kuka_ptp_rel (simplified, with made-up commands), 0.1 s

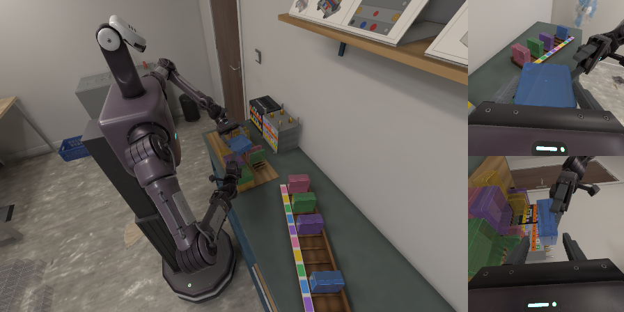R joints 19 52 -80 111 17 19 -56, 371 28 203, 42 91 0, 0 0 100, 60. L joints 75 80 -116 120 -2 21 53, 411 133 229, 31 -86 -40, -94 -34 0, 98. Torso joints 898. Base. Camera 225 -732 943, 13 72 -68, 96 -27 -10

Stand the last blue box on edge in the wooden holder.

R: PTP_REL {A1 -0.01, A2 -0.03, A3 0.01, A4 -0.18, A5 0.00, A6 0.15, A7 0.04}
L: GRIP(89.0)
